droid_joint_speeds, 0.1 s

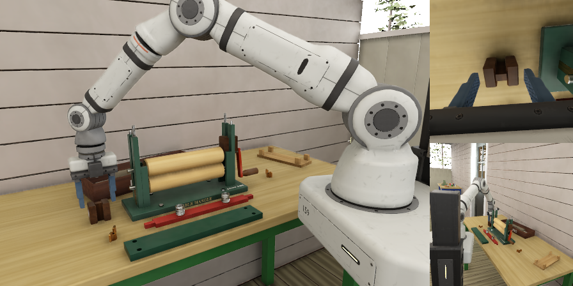R joints 25 55 77 0 48 44, 647 -279 60, 0 0 -100, -94 -35 0, 67. Torso joints 511. Base. Camera 449 494 390, -15 -96 -24, -99 16 -2

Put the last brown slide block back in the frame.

[0.00, 0.00, 0.00, 0.00, 0.00, 0.00, 0.39, 0.000, 0.000, 0.000, 0.00]
